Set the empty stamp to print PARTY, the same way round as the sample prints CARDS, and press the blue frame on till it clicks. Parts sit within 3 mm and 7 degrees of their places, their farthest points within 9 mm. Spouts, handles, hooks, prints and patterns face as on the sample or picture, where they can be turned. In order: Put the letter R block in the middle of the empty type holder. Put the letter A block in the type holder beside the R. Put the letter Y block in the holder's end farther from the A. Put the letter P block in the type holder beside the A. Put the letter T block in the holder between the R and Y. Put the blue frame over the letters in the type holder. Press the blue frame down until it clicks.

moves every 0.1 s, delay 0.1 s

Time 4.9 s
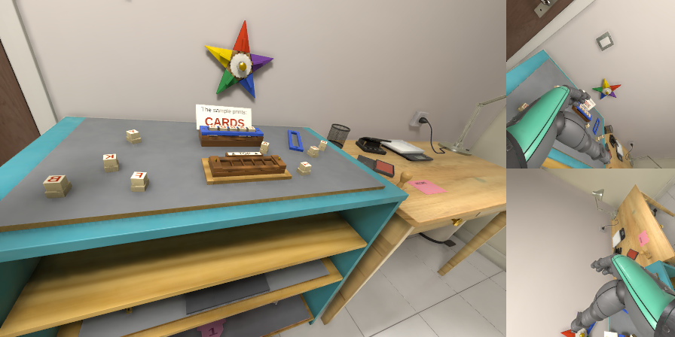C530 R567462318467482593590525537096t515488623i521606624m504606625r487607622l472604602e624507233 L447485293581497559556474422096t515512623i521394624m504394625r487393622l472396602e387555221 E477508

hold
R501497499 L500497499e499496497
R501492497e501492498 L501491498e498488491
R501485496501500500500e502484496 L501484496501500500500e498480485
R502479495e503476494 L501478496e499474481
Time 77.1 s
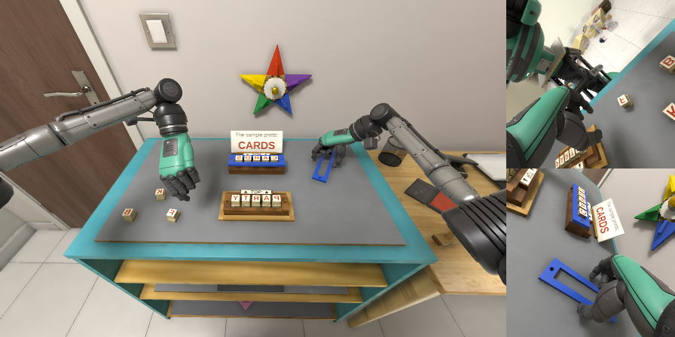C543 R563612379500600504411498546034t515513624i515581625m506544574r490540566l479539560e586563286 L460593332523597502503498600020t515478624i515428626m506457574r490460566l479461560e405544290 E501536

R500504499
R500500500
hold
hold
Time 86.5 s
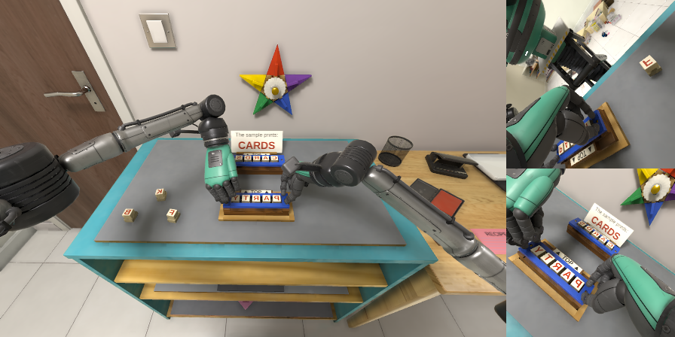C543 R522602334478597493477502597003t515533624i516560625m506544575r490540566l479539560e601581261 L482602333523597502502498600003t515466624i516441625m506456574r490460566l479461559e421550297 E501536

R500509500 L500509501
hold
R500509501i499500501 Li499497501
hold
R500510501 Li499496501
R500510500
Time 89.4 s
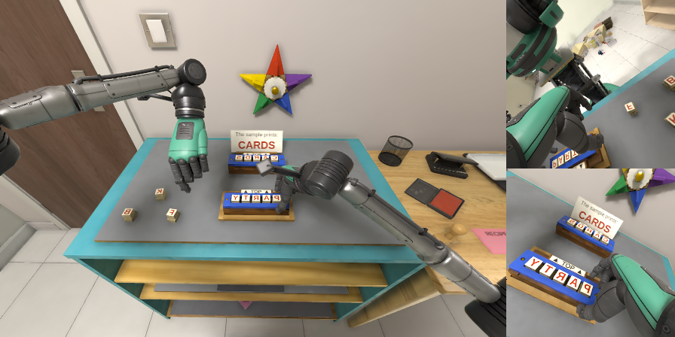C543 R517604333478597499502502600036t515512625i515581625m506544575r490540566l479539560e594585263 L463584332502600498503502600032t515486624i515421625m506456574r490460566l479461559e414530296 E501536

R500504499
R500502499
hold
R500500500
hold
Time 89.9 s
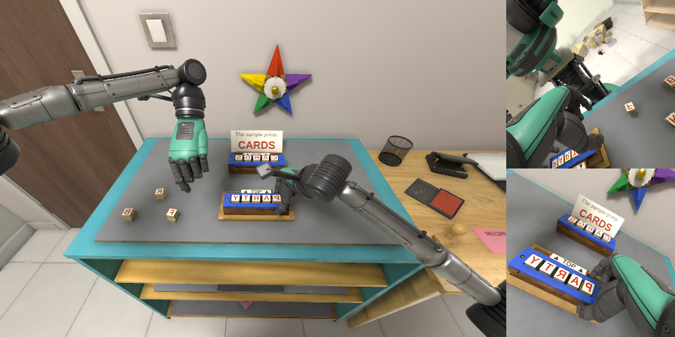C543 R517605333478597499502502600036t515512625i515581625m506544575r490540566l479539560e594585262 L463584332502600498503502600032t515486624i515421625m506456574r490460566l479461559e414530296 E501536

hold
Rt500503500i500495500
hold
Ri500495500
Rt500504500i500495500
Rt500504500i500495500
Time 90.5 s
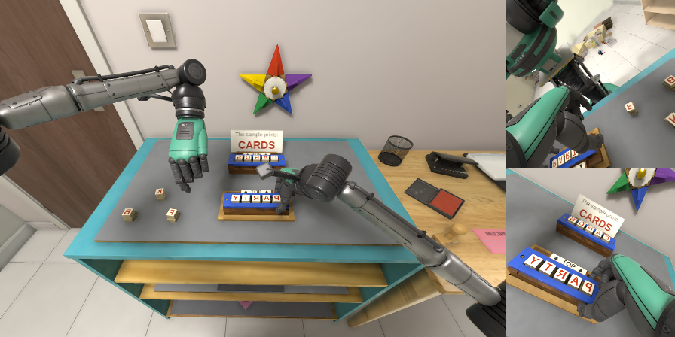C543 R517605333478597499502502600030t515515625i515576625m506544575r490540566l479539560e594585262 L463584332502600498503502600032t515486624i515421625m506456574r490460566l479461559e414530296 E501536

Rt500504500
Rt500501500i500499500
Rt500505499i501495499m500500499r500500499l500500499
Rt500509499i501491499m500500497r500500497l501500497
Rt500511498i501488498
Rt501511498m500500497r500500497l501501497
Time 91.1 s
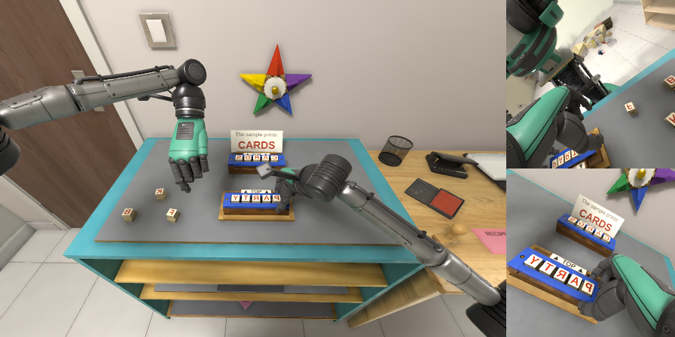C543 R517605333478597499502502600026t515518624i515574625m506544572r490540564l479539558e594585262 L463584332502600498503502600032t515486624i515421625m506456574r490460566l479461559e414530296 E501536

R500499500t501512498i501487498m500500497r500500497l501500497
R500497500m500500497l500500498
R500496500m500500497r500500497l500500498
Rm500500497l500500498
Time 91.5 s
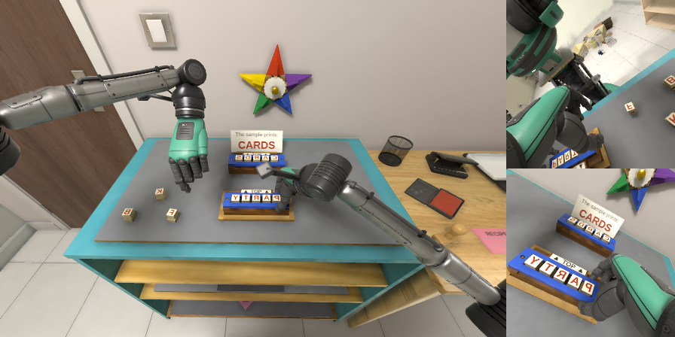C543 R517605333478597499502502600025t515518624i515573625m506544568r490540561l479540555e594585262 L463584332502600498503502600032t515486624i515421625m506456574r490460566l479461559e414530296 E501536

Rm500500497r500501497l500501498
hold
Rm500500497r500501498l500501498
hold
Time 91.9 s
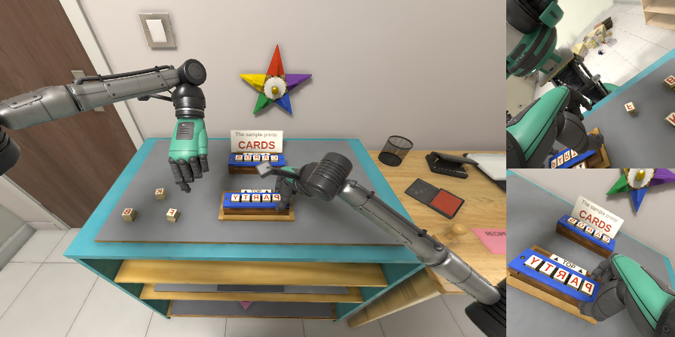C543 R517605333478597499502502600025t515518624i515573625m507544565r490541558l478541552e594585262 L463584332502600498503502600032t515486624i515421625m506456574r490460566l479461559e414530296 E501536

Rt500506499i501494499m500500499
R501502499t501500500i500499500m500500502r500500501l500500501
Rt500499500i500501500
R500501499t500499500i500502500
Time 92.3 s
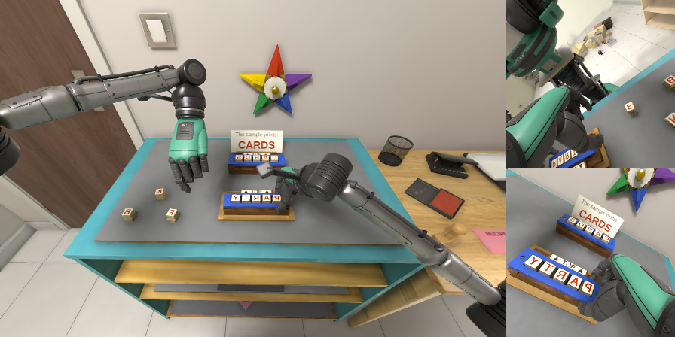C543 R517605333478597499502502600028t515516624i515574626m506544565r490541558l478541552e594585262 L463584332502600498503502600032t515486624i515421625m506456574r490460566l479461559e414530296 E501536

Rt500498500i500502500
Rt500497500i500503500
Rt500495500i500506500m500500503r500500502l501499502
Rt500498500i500505500m500500505r500500504l501499504
R500499500m500500506l500500503
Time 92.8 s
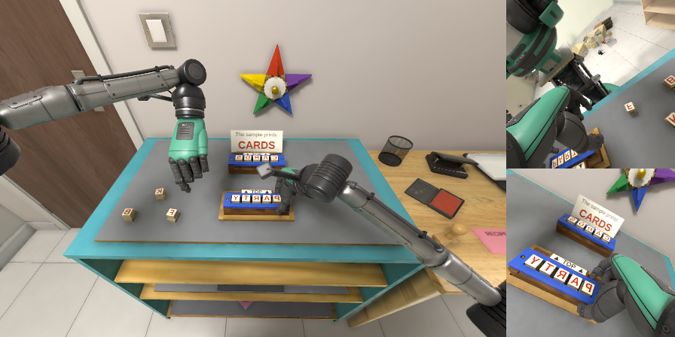C543 R517605333478597499502502600035t515512624i515581626m506544569r490541560l479540555e594585262 L463584332502600498503502600032t515486624i515421625m506456574r490460566l479461559e414530296 E501536

R500497500m500500505r500500503l500500503
R501494500r500500502
R501490499r500500502l500500502
R504486499500498501500m500500501r500500502
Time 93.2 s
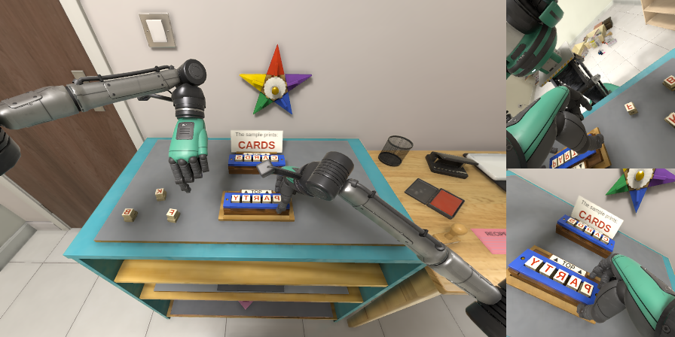C543 R517603333478597499502502600035t515513624i515581626m506544574r490541564l478540558e594585263 L463584332502600498503502600032t515486624i515421625m506456574r490460566l479461559e414530296 E501536

R510482499501497503500l500500501
R518480499501495504500r500499501
R525479497501492506500r500499501
R531478497501490508500l501499501
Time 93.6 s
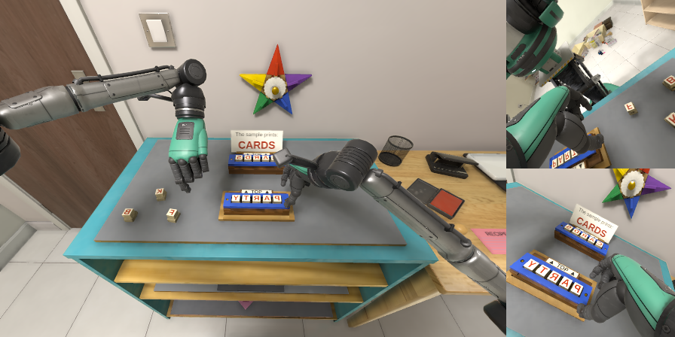C543 R524595332472596498495500600035t515513624i515581626m506544574r490540565l478540559e601581259 L463584332502600498503502600032t515486624i515421625m506456574r490460566l479461559e414530296 E501536

R534477496501490509500
R533479496500490508500e530477476
R528482497500491507500
R521486499500493506500
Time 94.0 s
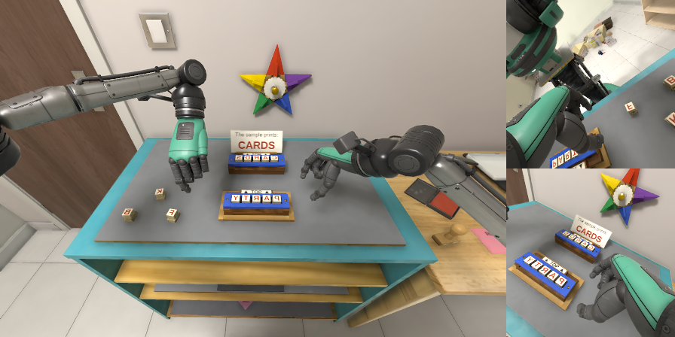C543 R537586331462592494481498598035t515513624i515581626m506544574r490540566l479539559e613573250 L463584332502600498503502600032t515486624i515421625m506456574r490460566l479461559e414530296 E501536

R514491499500496504500
R508494499500498502500
hold
hold
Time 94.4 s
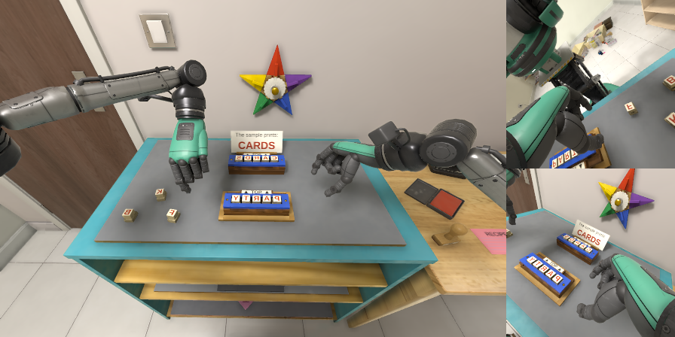C543 R541583330458591493477497597035t515513624i515581626m506544574r490540566l479539559e616570247 L463584332502600498503502600032t515486624i515421625m506456574r490460566l479461559e414530296 E501536

hold
hold
hold
hold
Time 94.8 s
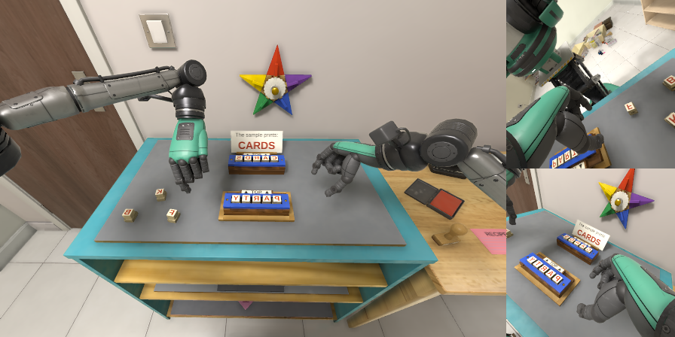C543 R541583331458591493477497597035t515513624i515581626m506544574r490540566l479539559e616570247 L463584332502600498503502600032t515486624i515421625m506456574r490460566l479461559e414530296 E501536

hold
hold
hold
hold
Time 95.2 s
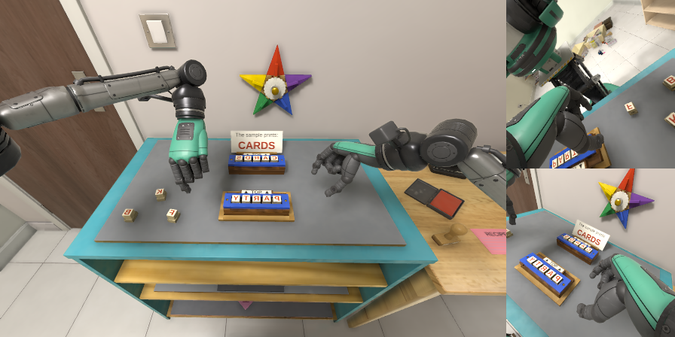C543 R541583331458591493477497597035t515513624i515581626m506544574r490540566l479539559e616570247 L463584332502600498503502600032t515486624i515421625m506456574r490460566l479461559e414530296 E501536

done
